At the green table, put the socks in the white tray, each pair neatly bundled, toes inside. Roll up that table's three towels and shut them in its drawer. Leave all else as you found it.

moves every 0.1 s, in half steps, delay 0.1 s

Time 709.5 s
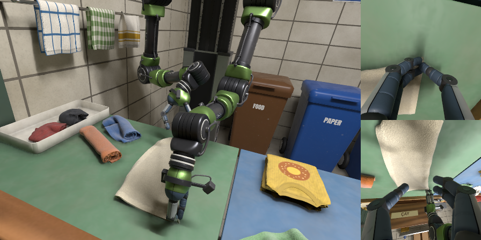C525 R501588422498581442600498494049t500466646i512533647m488532647e466562517 L504612343500600500470500405000t500505645i512494648m488498646e553553435

R464498449522470520500
R466498448523466522500
R467498449523464522500
R469498449523462522500
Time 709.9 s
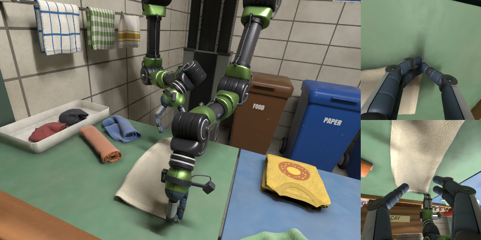C525 R495588414498588452599509512049t500466646i512533647m488532647e470562513 L504612343500600500470500405000t500505645i512494648m488498646e553553435

R469498449522462520500
R471496448522462520500
R471498448519462519500
R472498445518462518500
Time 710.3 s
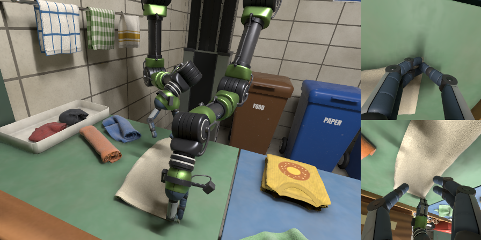C525 R490588405497593464593517534049t500466646i512533647m488532647e473562506 L504612343500600500470500405000t500505645i512494648m488498646e553553435

R472498442517464516500
R473498440516464514500
R474500437516464510500
R472504433519464506500
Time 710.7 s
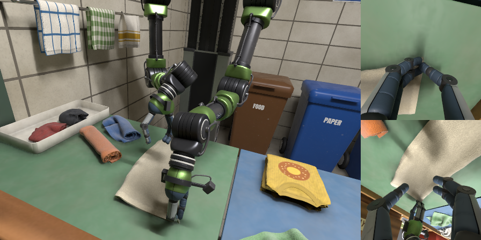C525 R486589396495596472582520554049t500466646i512533647m488532647e475561498 L504612343500600500470500405000t500505645i512494648m488498646e553553435

R470508430521464502500
R471514427523464501500
R470518425525462501500
R473522426525462501500
